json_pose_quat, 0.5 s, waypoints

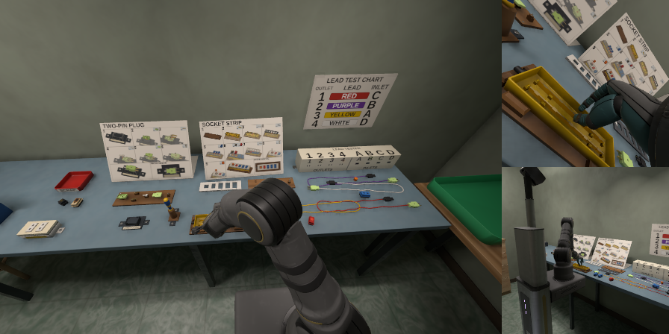R 463 253 41, 17 0 -99, 99 0 17, 2, tips 13 28 105, 14 49 106, 6 36 59. Base. Camera 22 154 724, 73 -5 -68, -7 -100 0
{"arm": {"position": [0.463, 0.253, 0.041], "rotation": [0.061, 0.704, 0.705, 0.059], "gripper": 0.002, "thumb": [0.013, 0.028, 0.105], "index": [0.014, 0.049, 0.106], "middle": [0.006, 0.036, 0.059]}, "base": [0.000, 0.000, 0.000]}

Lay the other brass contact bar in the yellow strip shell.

{"arm": {"position": [0.463, 0.253, 0.056], "rotation": [0.059, 0.706, 0.704, 0.056], "gripper": 0.000, "thumb": [0.013, 0.029, 0.105], "index": [0.013, 0.050, 0.105], "middle": [0.006, 0.036, 0.062]}, "base": [0.000, -0.001, 0.000]}
